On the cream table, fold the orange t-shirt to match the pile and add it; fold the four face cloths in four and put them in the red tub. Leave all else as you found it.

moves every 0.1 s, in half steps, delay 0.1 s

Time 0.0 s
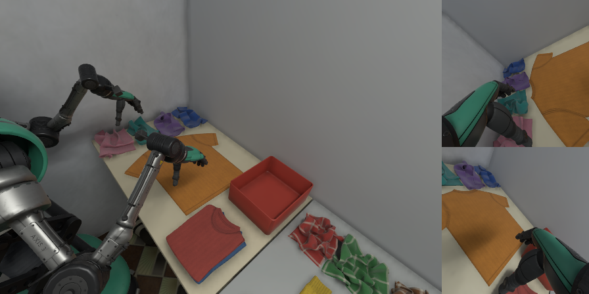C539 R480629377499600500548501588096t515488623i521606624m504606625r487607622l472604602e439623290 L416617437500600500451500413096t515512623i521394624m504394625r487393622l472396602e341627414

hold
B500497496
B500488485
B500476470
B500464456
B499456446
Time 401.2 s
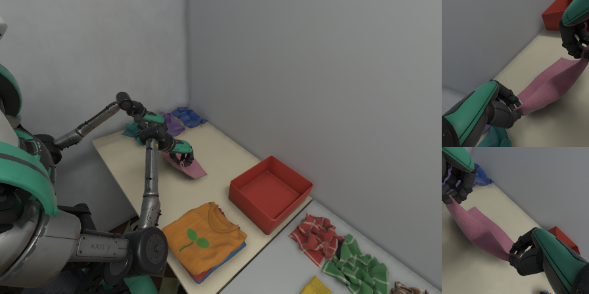C539 R470642404501600501568498573001t517542623i521558625m504558625r487552622l473554609e466619304 L440642442502600501415502447001t518459623i522442626m504443625r488449622l472448610e352630392

R473436482503496496500 L468436476503498496500
R475436481504496496500 L468438476503498496500
R478444482 L471444478501498497500e498502496
R481452485504498498500 L477450480501500497500
R486464489 L484464486501500497500
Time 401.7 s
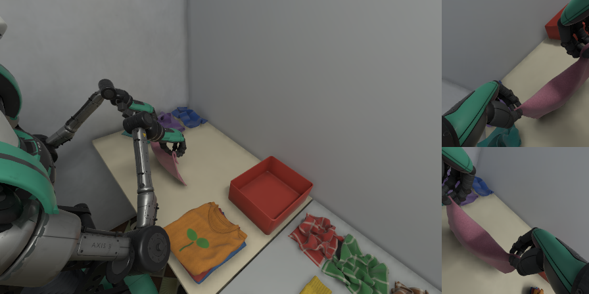C539 R463627399503600504566494575001t517542623i521558625m504558625r487552622l473554609e467618305 L433627436505600504416506445001t518459623i522442626m504443625r488449622l472448610e350630391

R490478494501498497500 L489478492
R495502498 L496504497
R501526502 L501524502
R506544504 L504540503
R510546506 L506542504
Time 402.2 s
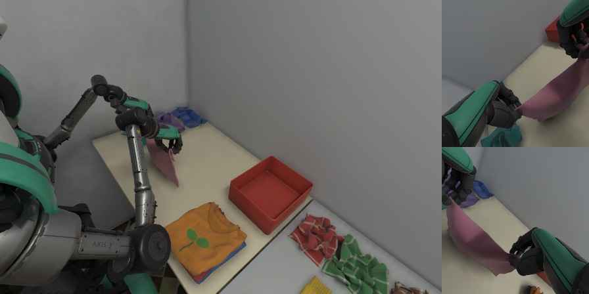C539 R462627398505600505565493576001t517542623i521558625m504558625r487552622l473554609e466619304 L431626435506600504417507445001t518459623i522442626m504443625r488449622l472448610e348631389

R515536513 L512534510
R521522519502500499500 L520522517501500497500
R529514526504500498500 L529514528
R536512531504500498500e511490508 L536512531503500496500
R538512532504500498500e513488512 L538510535
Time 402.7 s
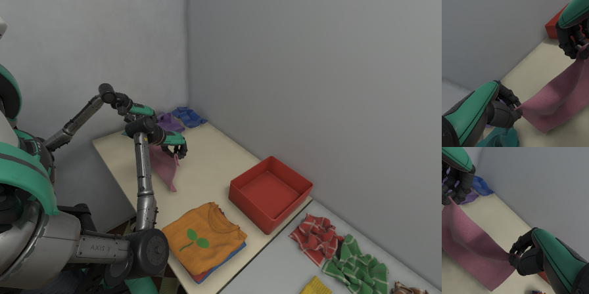C539 R467634403505600506565492576001t517542623i521558625m504558625r487552622l473554609e467619304 L436633439507600504417508445001t518459623i522442626m504443625r488449622l472448610e350630390

R538512532504500496500 L538512535503500496500
R538516530504500496500 L537516533504498494500
R536520531506500495500 L536520531505498493500
R535526530508500494500 L534524532507500492500
R532528529510500493500 L533528530506500490500
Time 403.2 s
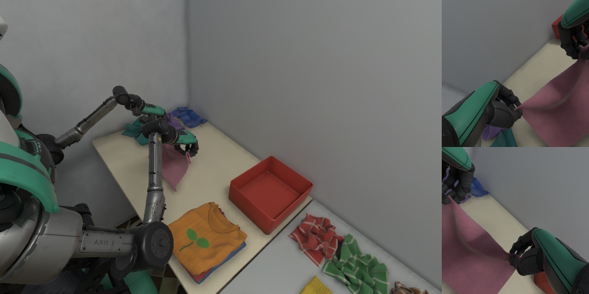C539 R477638411508599510565487575001t517542623i521558626m504558625r487552622l473554609e468617307 L445638448511599507417513445001t518459623i522442626m504443625r488449622l472448610e355630393

R531530527510500493500m501494498 L532530529506500490500
R528530524509500491500 L530530525508500489500
R527530522509500491500 L528530524508500489500
R526530521511500490500t500513495 L525532523507500487500
R526530521513500491500 L525532523509500487500
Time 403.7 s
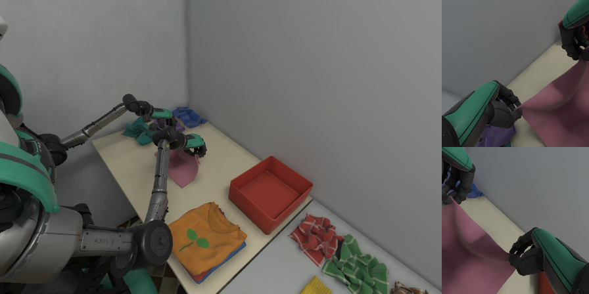C539 R485646418515597517563478574001t517542623i521558626m504557626r487552622l473554609e467618307 L454645455519597513419523447001t518459623i522442626m504443625r488449622l472448610e358630392

R523532520513500489500 L524532522511500486500
R521530519513500489500l500499500 L521532519509500487500
R517528516511500490500 L518528518507500487500
R513520512510500493500 L513520513506500490500
R508514507506500495500r500499500 L511512508505500493500
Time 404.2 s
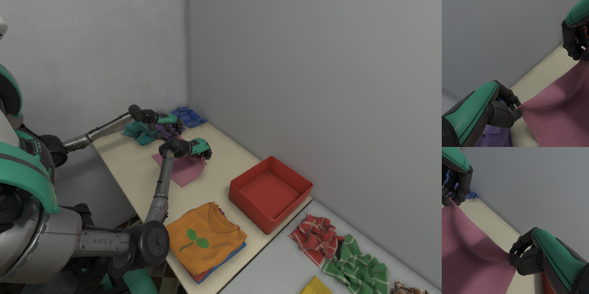C539 R491653424523594526561465571001t517542623i521559626m504558626r487552622l473553609e465619307 L460653460529594519422535449001t518459623i522442626m504443625r488449622l472448610e358630391

L504506503
R503502501502500499500
hold
L500500500
R500498500
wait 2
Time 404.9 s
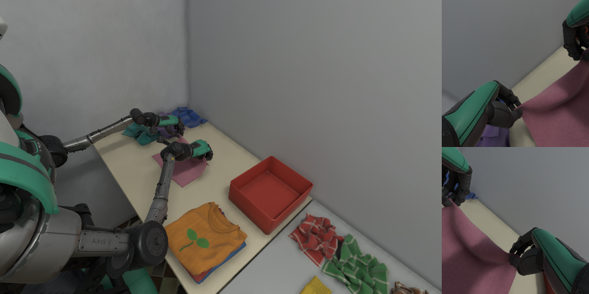C539 R492654424524593528561462570001t517542623i521559626m504558626r487551622l473553609e465619307 L461654461531593521422537449001t518459623i522442626m504443625r488449622l472448610e358630391

hold
R500506500 L500506500
R501514502 L503514501
R504526503 L504526503e497498504
R506532504 L506532504e493496513
R506534504 L504536504499498498500e493496513
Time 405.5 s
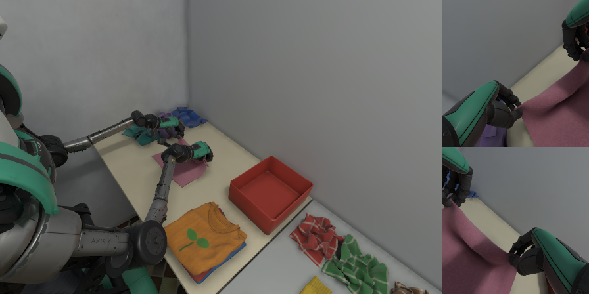C539 R492659425525593528560462570001t517542623i521559626m504558626r487551622l473553609e464619308 L461659461531593521422537449001t518459623i522442626m504443625r488449622l472448610e358630392

R507532505 L507532505
R509526509496500504500 L508526507496500504500
R514522511489500510500 L512522510493500513500
R518516513483500515500 L513516513487500520500
R518516513478500518500 L517516512485500523500
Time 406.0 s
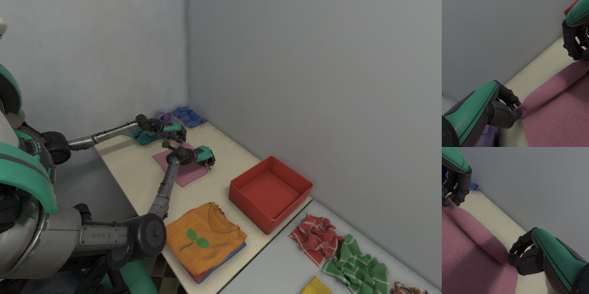C539 R495666427519596522562471572001t517542623i521559626m504558626r487551622l473553609e463617314 L464666463525596516420529447001t518459623i522442626m504443625r488449622l472448610e362628396

R515510513479500517500 L514510511485500523500
R509506509485500514500 L511508508488500517500
R504502504491500509500 L504502504494500510500
hold
hold
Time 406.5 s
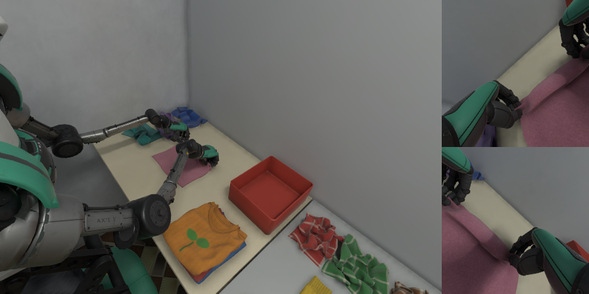C539 R497667429509599511565486575001t517542623i521558626m504557625r487551622l473553609e464612321 L465668465512599508418514445001t518459623i522442626m504443625r488449622l472448610e369624401

hold
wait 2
R503500501498500501500 L501498502498500501500
Rt500509497i499491497m500496498r500502500l500502500 L504498503t499490496i499509496m500504498r500499500l500498500
R504500503496500502500t499499500i499497499m500500499r500506500l500506500 L504500504497500504500t498499499i499503498m500500499r500494500l500495500
R504502504496500502500t498492502i500502500m500503500r500508500l500508500 L506502504498500505500t497507501i499498499m500496500r500492500l500492500
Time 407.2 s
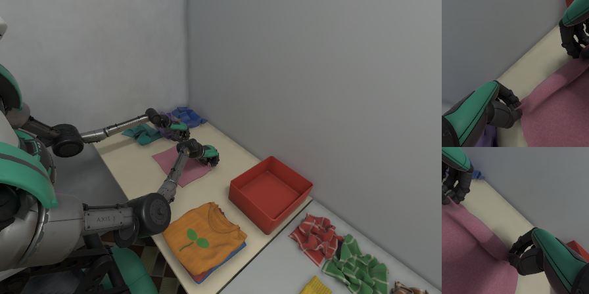C539 R497667429508599510565487575001t517541623i521558626m504557625r488552622l473554609e464611322 L466668465512599507417514445002t518459623i522442626m503443625r488449622l472447610e370624402

R505502506497500504500i500501500r500507500 L506498504498500505500m501498500r500493500
R507502505496500504500t498488501i500507500m500507500r500509500l500509500 L507500505497500504500t498512501i500493500m501493500r500491500l500491500
R508500507496500504500t499493500i500502500m500502500r500503500l500503500 L508500507496500504500t499505501i500497500m500497500r500496500l500495500
R508502507495500503500t499488500i500506500m500506500r500506500l500507500e505476520 L508500507496500506500t500508500i500493500m500493500r500492500l501492500
R508502507495500503500t499493500i500501500m500501500r500502500l500502500e507474519 L508500507496500506500t500502500i500498500m500498500r500497500l500496500
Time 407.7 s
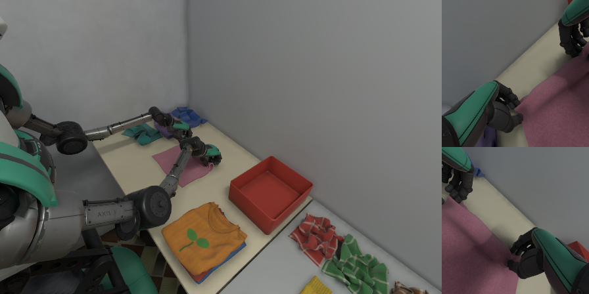C539 R499668430505600506565492576018t515530624i521563625m504563625r487563622l473565610e464607326 L467668466507600504417508445018t514470625i521437625m504437625r488437622l472436610e374621404

R510502506496500504500t500488500i500507500m500506500r500507500l500507500e506474521 L508500507496500506500t500507500i500493500m500493500r500492500l500492500
R508502507496500504500t500493500i500503500m500502500r500503500l500502500e502478521 L508500507t500502500i500498500m500498500r500498500l500497500e514484515
R508502507496500504500t500489499i500508500m500507500r500507500l500507500e500478522 L508500507497500504500t500507500i500493500m500493500r500493500l500493500e512486516
R507502505495500503500t500493500i500503500m500504500r500503500l500503500e497478521 L508500507497500504500t501502500i500498500m500498500r500498500l500498500
R507502505496500502500t500489499i500508500m500508500r500508500l500508500e498480519 L507500505496500504500t501507500i500493500m500493500r500493500l500493500
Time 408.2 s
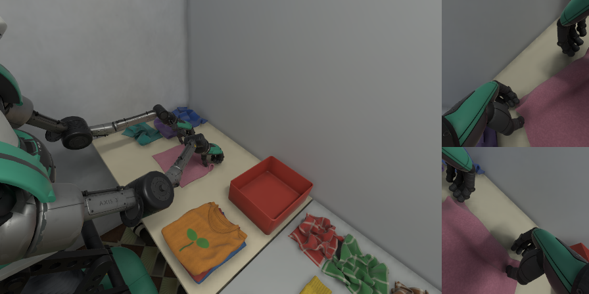C539 R501668432502600502565498576037t515518624i521570626m504570625r487571622l473573610e465601332 L469668468503600502417503445032t515477624i521430625m504429625r487429622l472427610e378618407

R505500506498500501500t500494500i500504500m500504500r500504500l500504500e497480517 L507498505t500502500i500498500m500498500r500498500l500498500
R506500504499500503500t501490500i500508500m500508500r500508500l500508500e496484515 L504500504499500503500t500507500i500493500m500493500r500493500l500493499
R504498504t501494500i500505500m500505500e497486513 L504498503t500502500i500498500m500498500r500498500l500499499
R504494503t500494500i500505500m500505500r500505500l500505499e503490505 L504494503t500507500i500494500m500494500r500494500l500494500
R504488503e509492500 L503488501t500502500i500498500m500499500r500499500l500498500
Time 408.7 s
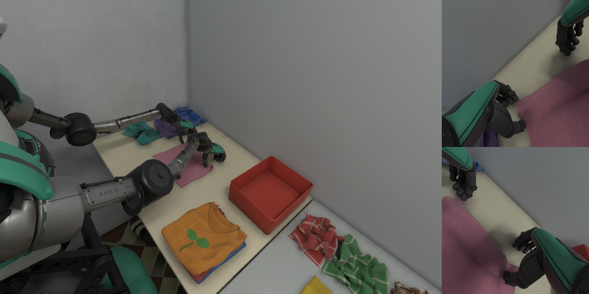C539 R502668433500600500565500576057t515507623i521579626m504579625r487580622l472582610e464597335 L470668469500600500417500445045t515483624i521423625m504423625r487422622l472421609e381615408

R504480500t500499501e515494495 L503480501t500504500i500496500m500496500r500496500l500496500
R502476499t500504501l500501500e518496491 L500476500
R499474494t500506501e524500481 L496474497
R494474487500502500500t500506500e530504474 L488474490
R488472479e533508463 L483472484498498501500
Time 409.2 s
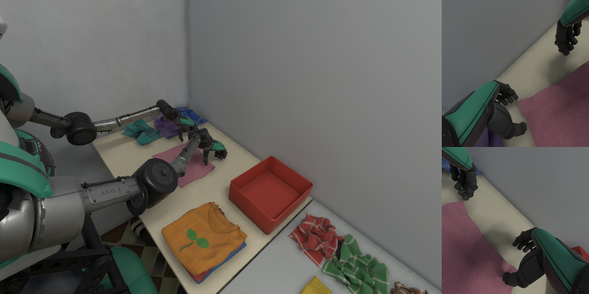C539 R502663433500600500565500576056t515509624i521581626m504581625r487581622l472584609e470597332 L470663469500600500417501445053t515487624i521419625m504419625r487418622l472416609e379616408

R480470474500504500500 L478472478498496501500
R478472469 L474474475
R479476470498504501500 L472476476500496500500
R486482476 L478480482
R489488483 L487488487
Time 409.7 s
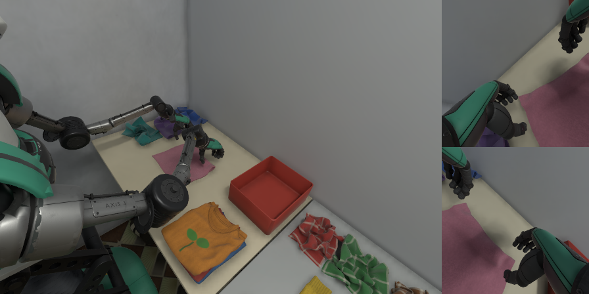C539 R498657426501600500568500574054t515512624i521581626m504581625r487581622l472584609e476599322 L464657464501600500418501442053t515487624i521419625m504419625r487418622l472416609e373620406

L494494492
R496498497
hold
hold
R500498500 L500500500
R496498497t500503500i500498500m500499500r500499500l500499500 L496500497t500499500i500501500m500501500r500501500l500501500
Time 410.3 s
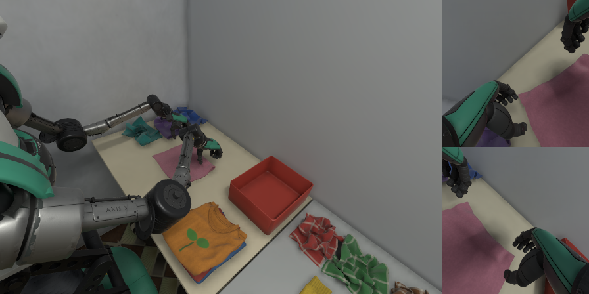C539 R497656424500600499568500574054t515512624i521581626m504581625r487581622l472584609e477600321 L463656462500600500418500442053t515487624i521419625m504419625r487418622l472416609e372621405

R489500492t500508500i500496500m500498500 L488500490
R479502479t500501500i499500500m500499500r500497500l500496500 L477502480t500498500m500501500r500504500l500503500
R467502470t500506500i500497500m500497500 L467504470501500502500t500493500i500503500m500501500r500503500
R455504460t500501500i500497500 L457504459t500498500i500502500m500502500l500502500
R448506454501500502500i500498500m500499500r500496500l500496500e512518456 L450506453t500496500i500505500m500505500r500504500l500504500
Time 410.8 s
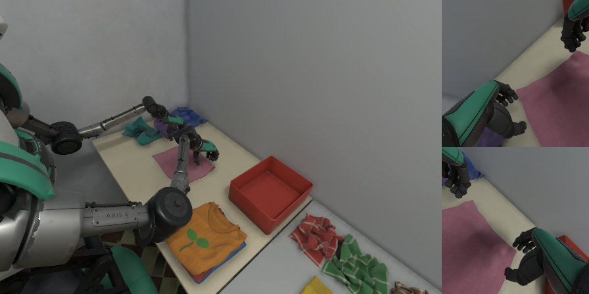C539 R490656419500600500568500574044t515518624i521577626m504578625r487579622l472580609e478603315 L457656457500600500418500442047t515483624i521422625m504420625r487421622l472419609e365624402

R446508451t500507499i500496499m500497499r500493500l500494500 L446508451t500496500i500505500m500505500r500505500l500506500
R447508452t500504500i500495500m500495500r500495500 L447510452m500505500r500505500
R452512457500500500500i500495500r500495500l500496500 L451510455t500496500i500505500m500505500r500505500l500505500
R460512464t500501500i500496500m500496500 L461512461t500497500i500504500m500505500
R470514470t499500500i500499500m500499500l500498500 L470516470t500496499i500502500m500501500r500503500
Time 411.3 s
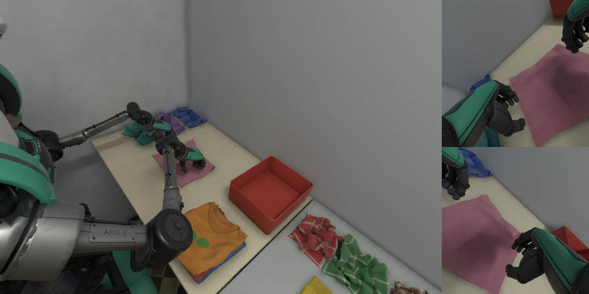C539 R478659407500600501568499574035t515522624i521571625m504573625r487571622l472573609e479608305 L445659445500600500418500442035t515478625i521429625m504428625r487429622l472427609e351629394

R478520478t500506499i500497499m500498499r500499500 L478520478t500499500i500501500m500502500
R483526484t500500501i500498500m500498500r500499500l500499500 L482526482t500498500i500501500m500501500l500501500
R486532485t500502500m500499500 L486532485t500493498i500504499m500503499
R487532488t501507499i500496500m500498500 L489532487t500498500i500501500m500501500
R491528491t500502500i501500500m500500501e497504495 L491526491t500493499i500504500m500502500
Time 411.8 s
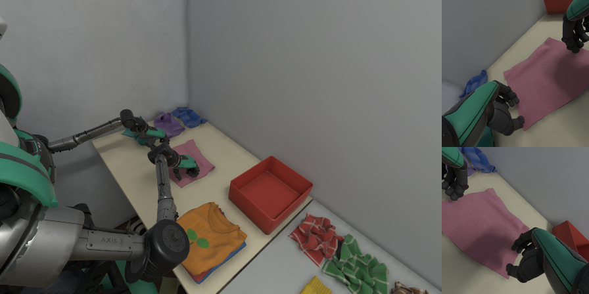C539 R474665403500600500568500573028t515526624i521568625m504571625r487570622l472572609e477611301 L440665441500600500418500442026t515472623i521432625m504431625r487430622l472428609e345630390

R496516496t500498500i500501500m500498500 L496516496t500501500i500499500m500500501
Rm500499500 Lt500503501i500499500
L500502500
hold
hold
R500500500
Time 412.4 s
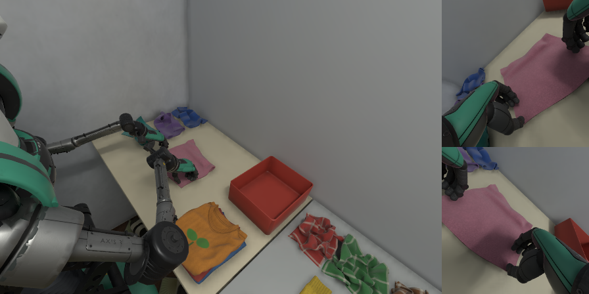C539 R473668402500600500568500574030t515524624i521569625m504569625r487570622l472572609e477611301 L439668440500600500418500442029t515475625i521431625m504431626r487430622l472428609e344630389

R500502500 L500500500
L500502500
R499502498
R500502500 L500502500
R500504500 L500502500
L500502500
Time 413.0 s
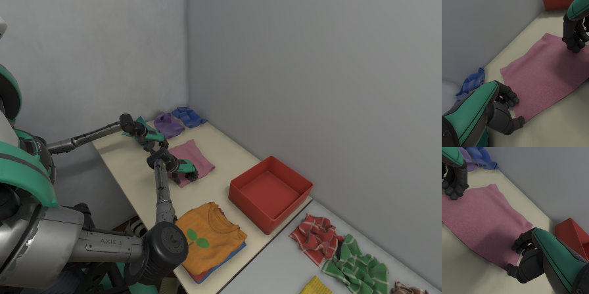C539 R473668402500600500568500574030t515524624i521569625m504569625r487570622l472572609e477611301 L439668440500600500418500442029t515475625i521431625m504431626r487430622l472428609e344630389

R499502498 L500502500
R500502500 L500502500
hold
hold
hold
R494500496 L496500496
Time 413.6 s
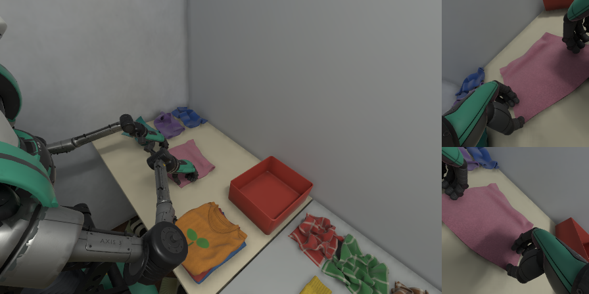C539 R473669402500600500568500574030t515524624i521569625m504569625r487570622l472572609e477611301 L439669440500600500418500442029t515475625i521431625m504431626r487430622l472428609e344630389

R486500489500502500500 L487502488500498500500
R475502477500504500500 L475502477500496500500
R460502464500506500500 L462502463500494500500
R448504454498508501500 L450502453500492500500
R443502448498508501500 L443504448500492500500
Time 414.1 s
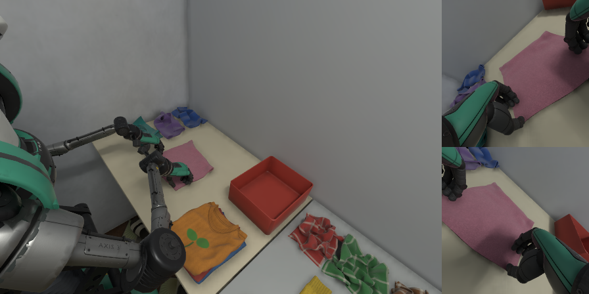C539 R466669396500600500571500571030t515524624i521569625m504569625r487570622l472572609e475614297 L432669434500600500421500439029t515475625i521431625m504431626r487430622l472428609e337630382

R443502448500508500500 L443504448500492500500
R444502450500508500500 L446504449501492502500
R453504459498506501500 L454504458501494502500t500501500
R465502470498504501500t500500501 L467504470500496500500m500500499
R478502482498504501500 L480504483
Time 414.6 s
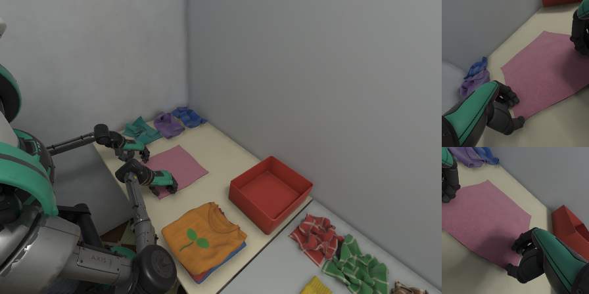C539 R453669385500600501575500567030t515525624i521569625m504569625r487570622l472572609e472618291 L420669423500600501425501434029t515475624i521431625m504431625r487430622l472428609e325628371

L491504491i500500501
Lt500502500
hold
Li500501500
Rt500498500i500501501m500501501r500501500 L500502500t500503500i501500500m500499500r500499500l500499500
R503494501500496500500 L504494503498504501500
R506484504499492498500t499496500i500502501m500503501r500502500l500502500 L505484506499506503500t500505500i500497499m500497500r500497500l500497500
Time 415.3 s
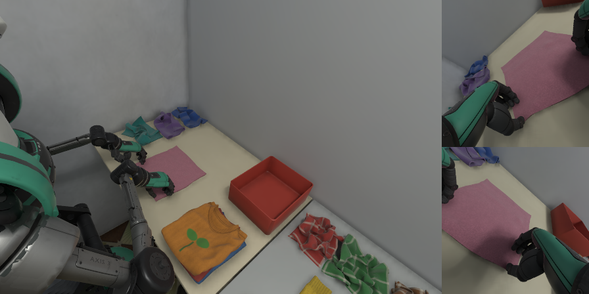C539 R452669384500600500575500566029t515525625i521569626m504569625r487570622l472572609e472618290 L419669422500600501425501434030t515476624i521431626m504430625r487430622l472428609e323627370

R513478507499488498500t500496500i500503500m500503500r500502500 L510476511499510503500r500498500
R516476510500488500500t500499499i500501499m500501499r500501500 L513474513498510501500i499496499r500498500l500497500
R522482513500492500500t500497499i500503499m500503499r500503500l500503500 L520482517500508500500i500497500m500497500r500497500l500497500
R530488521502494499500t500499500i500501500m500501500r500502500l500502500 L528490524500506500500t500502500i500496500m500496500r500496500l500496500
R537494529t500495500i500505500m500505500r500505500l500505500e514486515 L536494531t500503500i500496500m500496500r500496500l501496500
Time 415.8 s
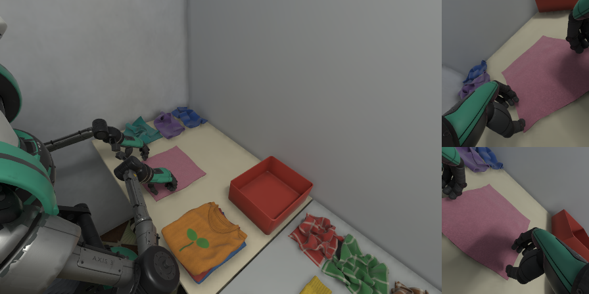C539 R456664386500600500570500572037t515521624i521573625m504573625r487573622l472575609e475616291 L422665425499600500420500440039t515480624i521426625m504426625r487426622l472424609e327628377

R544496534502496499500t500497500i500503500m500503500r500503500 L544496539499502498500
R546496539t500495500i500506500m500505500r500505500l501505500 L546496539501502497500t500504500i500496500m500496500r500496500l500497500
R545496536t500498500i500502500m500502500r500502500l501502500 L544496539m500497500r500497500
R537496529t500496500i500504500m500504500r500504500l500503500 L536496531501502497500t500504500m500497500r500497500l500497500
R529498522502498499500i500502500 L528500524501502497500
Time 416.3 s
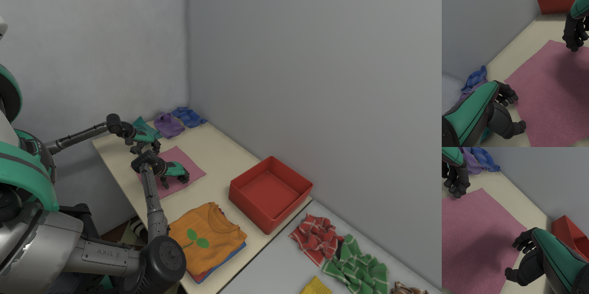C539 R467664395501600500568499573047t514516624i521578626m504578625r487578622l473581609e477613295 L433664434500600500419500441049t515485624i521421625m504421625r487421622l472419609e338630386

R518502513m500502500l500502500 L518504513
R508508507 L511508508
R504516504 L505516502
R504520503 L504520503
R503520501 L503518501
